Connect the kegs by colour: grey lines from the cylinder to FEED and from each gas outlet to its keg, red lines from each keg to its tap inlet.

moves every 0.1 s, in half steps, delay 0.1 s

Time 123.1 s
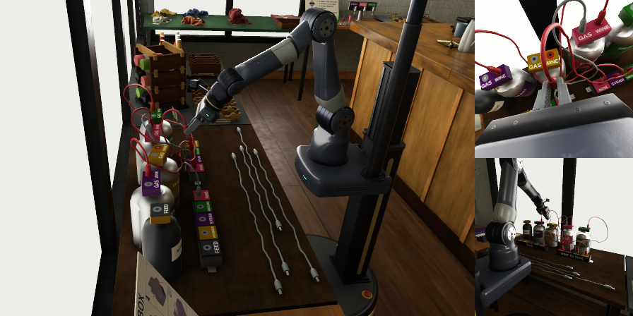C529 R461643554437578499497499600016e568555583

R402498499498490514500
R426502495498496508500
R450502497500498506500
R478500498
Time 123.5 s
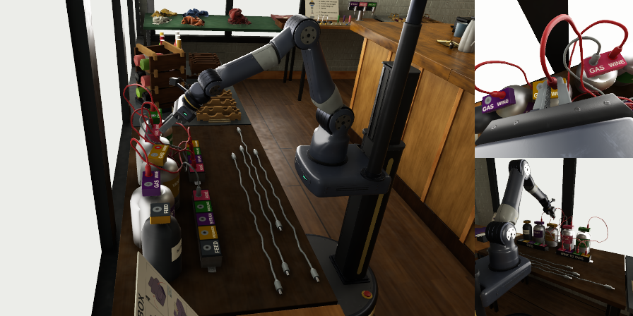C529 R442643554430572494491499600016e556561582

R494500500
R500498500498500500500
R502498502
hold
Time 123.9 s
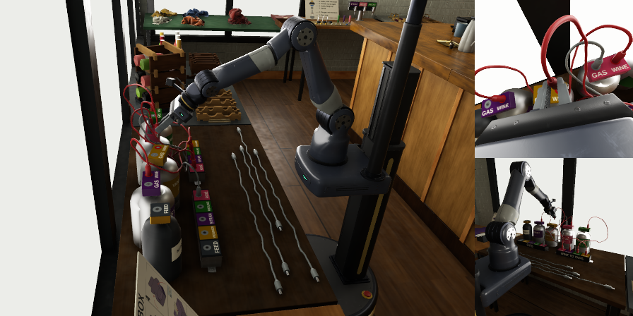C529 R440643553430571494491500600016e553563581

hold
hold
R500516500
R500532502
R500538502
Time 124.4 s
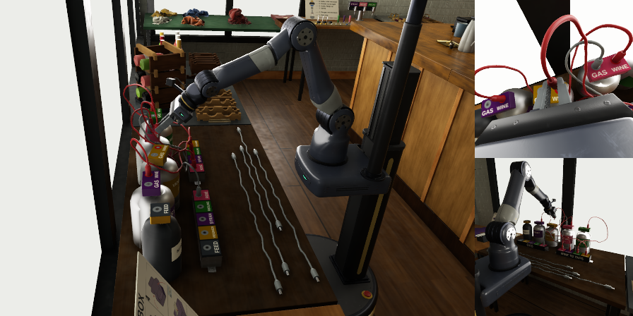C529 R440644554430571494491500600016e553563581

R500532502
R500526502
R502518502
R502514502
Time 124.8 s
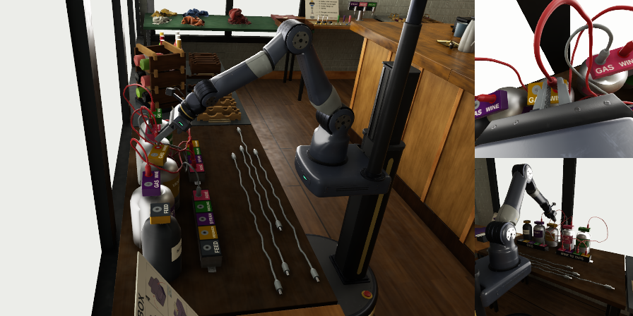C529 R439652554430571494491500600016e549565580

R502514502
hold
R502504502
hold
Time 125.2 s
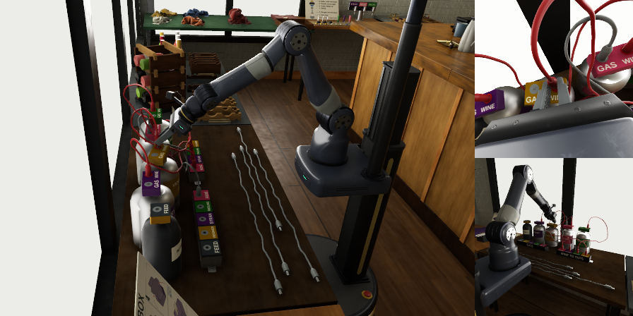C529 R439654554429571494491500600016e548566580

hold
R502514502
R502524502
R502530502
R502534500
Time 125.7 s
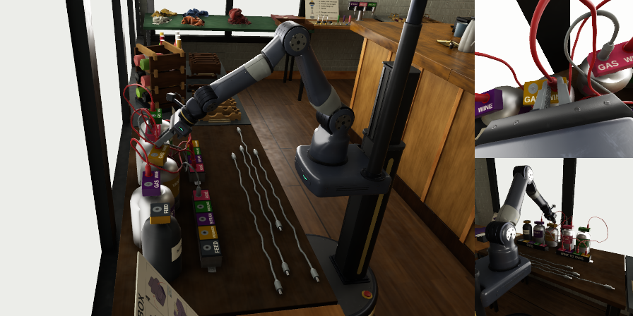C529 R439656554429570494491500600016e548567580

R502538502
R502536502
hold
hold
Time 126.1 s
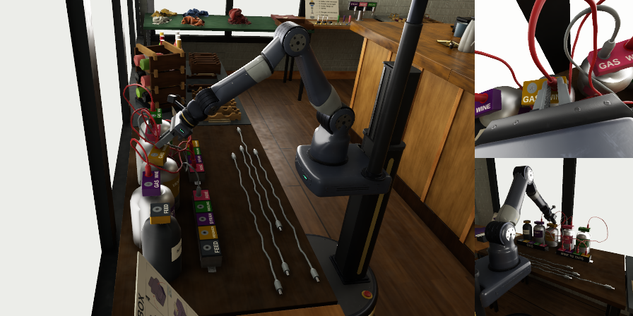C529 R439657554428569493491500600016e547567579

R502522502
R502508502
R502502502
R502496500
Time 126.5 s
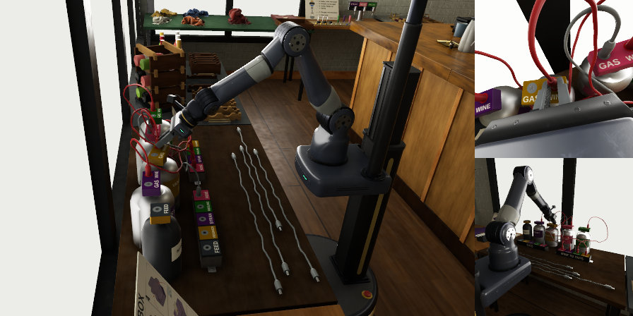C529 R439657554429570493490500600016e547567580

hold
hold
R502496502500500500512
hold
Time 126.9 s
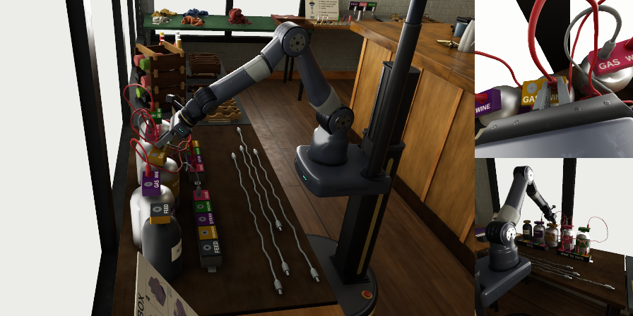C529 R439657554430571494491499600016e547567579

R502496502
hold
R506496502
R522480502
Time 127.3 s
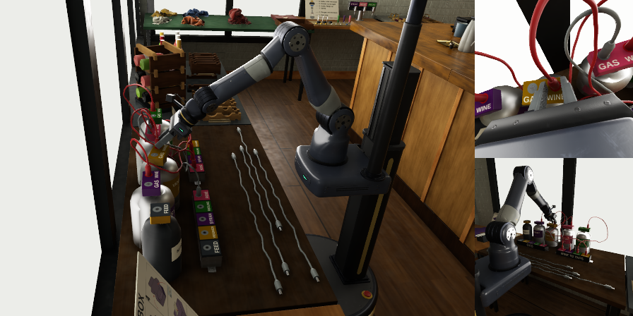C529 R439657554430571494491499600028e547567579

R544464505498500498500
R578460503492504494500
R606466499486508488500
R622480496480512484500
